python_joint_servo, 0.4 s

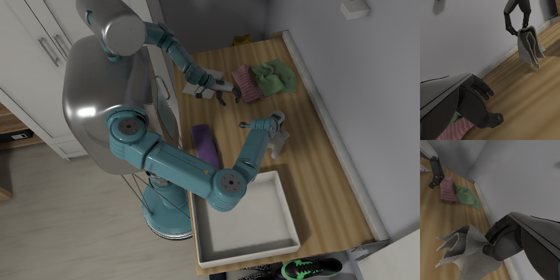R joints 73 41 -90 96 53 -34 26, 533 -101 952, 12 10 -99, 72 67 15, 8, tips 11 38 123, 21 59 124, 4 62 125. L joints 31 47 -71 124 -6 -64 80, 403 134 892, 20 -15 -97, -97 8 -21, 44, tips 15 -17 124, 21 -76 125, 4 -77 125. Torso joints 388. Base. Camera 252 -715 1915, 2 55 -84, 98 -19 -11
right.servo_j([1.269, 0.708, -1.579, 1.675, 0.923, -0.599, 0.455])
right.gripper.move(0.008)
right.move_thumb(0.011, 0.038, 0.123)
right.move_index(0.021, 0.059, 0.124)
right.move_middle(0.004, 0.062, 0.125)
left.servo_j([0.547, 0.825, -1.241, 2.170, -0.099, -1.122, 1.399])
left.gripper.move(0.044)
left.move_thumb(0.015, -0.017, 0.124)
left.move_index(0.021, -0.076, 0.125)
left.move_middle(0.004, -0.077, 0.125)
torso.move(0.388)
base.move(0.000, 0.000, 0.000)

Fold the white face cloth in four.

right.servo_j([1.167, 0.697, -1.463, 1.671, 0.598, -0.719, 0.816])
right.gripper.move(0.000)
right.move_thumb(0.017, 0.054, 0.117)
right.move_index(0.020, 0.049, 0.121)
right.move_middle(0.004, 0.054, 0.123)
left.servo_j([0.547, 0.825, -1.242, 2.170, -0.100, -1.121, 1.400])
left.gripper.move(0.045)
